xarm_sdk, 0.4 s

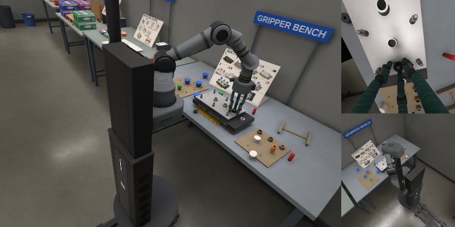R 531 -116 83, 0 0 -100, 88 48 0, 37. Base. Camera -408 -629 748, 53 61 -59, 79 -60 8
arm.set_servo_cartesian([531.0, -115.6, 83.2, 179.8, 0.2, 118.5])
arm.set_gripper_position(243)
base.move(0.0, 0.0, 0.0)

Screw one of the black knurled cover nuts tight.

arm.set_servo_cartesian([530.8, -116.4, 83.3, 179.8, 0.3, 170.8])
base.move(-0.1, 0.0, 0.0)
